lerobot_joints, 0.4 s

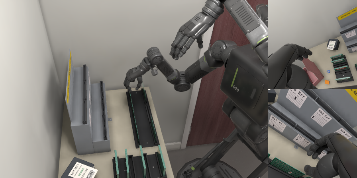R joints 19 26 16 122 19 -107 11, 422 -392 1028, 2 -1 -100, 96 -29 3, 21, tips 15 29 124, 23 65 126, 6 65 125, -10 40 66, -22 39 60. L joints 138 1 -75 70 -84 108 -109, 362 -70 1452, 0 0 -100, -100 0 0, 96, tips 15 12 123, 21 -106 124, 4 -106 125, -13 -107 122, -28 -104 102. Torso joints 376. Base. Camera 862 552 1960, -32 -67 -67, -91 42 0
{"right_j1.pos": 18.6, "right_j2.pos": 25.5, "right_j3.pos": 15.9, "right_j4.pos": 122.4, "right_j5.pos": 18.9, "right_j6.pos": -106.8, "right_j7.pos": 11.4, "right_grip.pos": 22, "right_thumb_x.pos": 15.2, "right_thumb_y.pos": 28.6, "right_thumb_z.pos": 124.4, "right_index_x.pos": 23.4, "right_index_y.pos": 64.9, "right_index_z.pos": 125.7, "right_middle_x.pos": 6.0, "right_middle_y.pos": 64.9, "right_middle_z.pos": 125.5, "right_ring_x.pos": -10.1, "right_ring_y.pos": 39.8, "right_ring_z.pos": 66.3, "right_little_x.pos": -21.7, "right_little_y.pos": 39.0, "right_little_z.pos": 59.9, "left_j1.pos": 138.3, "left_j2.pos": 1.4, "left_j3.pos": -75.1, "left_j4.pos": 70.3, "left_j5.pos": -84.2, "left_j6.pos": 107.9, "left_j7.pos": -108.7, "left_grip.pos": 100, "left_thumb_x.pos": 15.0, "left_thumb_y.pos": 12.0, "left_thumb_z.pos": 123.1, "left_index_x.pos": 21.1, "left_index_y.pos": -105.7, "left_index_z.pos": 124.2, "left_middle_x.pos": 4.0, "left_middle_y.pos": -106.2, "left_middle_z.pos": 125.3, "left_ring_x.pos": -12.5, "left_ring_y.pos": -106.9, "left_ring_z.pos": 121.5, "left_little_x.pos": -28.1, "left_little_y.pos": -104.4, "left_little_z.pos": 102.2, "t1.pos": 376.1, "forward.pos": 0.0, "left.pos": 0.0, "turn_left.pos": 0.0}

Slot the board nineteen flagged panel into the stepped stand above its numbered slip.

{"right_j1.pos": 13.5, "right_j2.pos": 23.5, "right_j3.pos": 15.4, "right_j4.pos": 120.3, "right_j5.pos": 16.9, "right_j6.pos": -99.5, "right_j7.pos": 10.9, "right_grip.pos": 22, "right_thumb_x.pos": 15.0, "right_thumb_y.pos": 29.0, "right_thumb_z.pos": 124.3, "right_index_x.pos": 23.4, "right_index_y.pos": 65.0, "right_index_z.pos": 125.7, "right_middle_x.pos": 6.0, "right_middle_y.pos": 64.7, "right_middle_z.pos": 125.3, "right_ring_x.pos": -10.1, "right_ring_y.pos": 39.9, "right_ring_z.pos": 66.3, "right_little_x.pos": -21.5, "right_little_y.pos": 39.0, "right_little_z.pos": 60.0, "left_j1.pos": 138.3, "left_j2.pos": 1.3, "left_j3.pos": -75.1, "left_j4.pos": 70.2, "left_j5.pos": -84.2, "left_j6.pos": 107.9, "left_j7.pos": -108.7, "left_grip.pos": 100, "left_thumb_x.pos": 15.0, "left_thumb_y.pos": 12.0, "left_thumb_z.pos": 123.1, "left_index_x.pos": 21.1, "left_index_y.pos": -105.7, "left_index_z.pos": 124.2, "left_middle_x.pos": 4.0, "left_middle_y.pos": -106.2, "left_middle_z.pos": 125.3, "left_ring_x.pos": -12.5, "left_ring_y.pos": -106.9, "left_ring_z.pos": 121.5, "left_little_x.pos": -28.1, "left_little_y.pos": -104.4, "left_little_z.pos": 102.2, "t1.pos": 376.1, "forward.pos": 0.0, "left.pos": 0.0, "turn_left.pos": 0.0}
